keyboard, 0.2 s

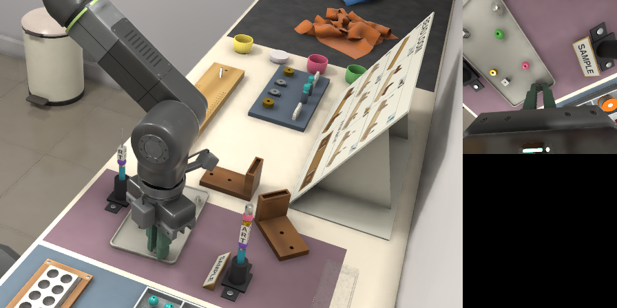R -40 730 688, 0 100 0, 71 0 -71, 11. Camera 1571, 7 61 79, 99 -11 0

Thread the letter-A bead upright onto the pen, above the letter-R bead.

> r13 x4
